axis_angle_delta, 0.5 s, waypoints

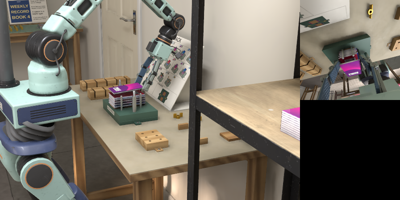R 451 106 126, -49 7 -87, -13 -99 0, 78. Camera -421 -1491 662, 47 82 -32, 87 -49 0

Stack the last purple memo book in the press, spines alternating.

position: 0.1 -0.1 -1.4; rotation: 0.09 -1.00 -0.04 0.6; gripper: 7.2
